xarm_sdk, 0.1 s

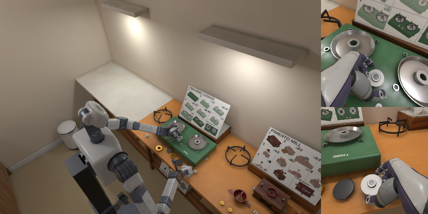R 501 -202 886, 29 53 -80, 88 -48 0, 35, tips 15 12 124, 15 80 125, 6 45 63, -10 43 56, -22 42 51. L 654 6 947, 32 -57 -76, -71 -67 21, 45, tips 15 -7 124, 15 -91 125, 6 -43 74, -10 -40 66, -21 -39 59. Base. Camera -111 -878 2323, 43 62 -66, 76 -64 -11
right.set_servo_cartesian([501.1, -202.2, 886.0, -179.8, -37.2, 61.3])
right.set_gripper_position(309)
right.move_thumb(15.3, 12.3, 124.5)
right.move_index(14.7, 79.7, 125.3)
right.move_middle(6.3, 44.6, 62.8)
right.move_ring(-10.0, 42.8, 56.1)
right.move_little(-22.0, 42.0, 50.5)
left.set_servo_cartesian([653.7, 5.5, 947.3, 164.6, -38.2, -36.8])
left.set_gripper_position(399)
left.move_thumb(14.7, -7.3, 124.3)
left.move_index(15.4, -91.4, 124.9)
left.move_middle(6.1, -43.4, 74.1)
left.move_ring(-9.9, -40.1, 65.9)
left.move_little(-21.4, -38.6, 59.3)
base.move(0.0, 0.0, 0.0)

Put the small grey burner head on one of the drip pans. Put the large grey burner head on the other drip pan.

right.set_servo_cartesian([501.8, -202.0, 885.9, -179.8, -37.2, 61.3])
right.set_gripper_position(173)
right.move_thumb(16.4, 30.6, 122.3)
right.move_index(16.5, 62.1, 122.5)
right.move_middle(6.3, 44.6, 62.7)
right.move_ring(-10.1, 42.6, 56.1)
right.move_little(-21.6, 42.0, 50.4)
left.set_servo_cartesian([654.0, 8.1, 942.8, 163.9, -37.7, -36.1])
left.set_gripper_position(397)
left.move_thumb(14.9, -7.1, 124.2)
left.move_index(12.1, -90.8, 125.2)
left.move_middle(6.1, -43.3, 73.7)
left.move_ring(-9.9, -40.2, 65.7)
left.move_little(-20.5, -38.4, 59.3)
base.move(0.0, 0.1, 0.0)
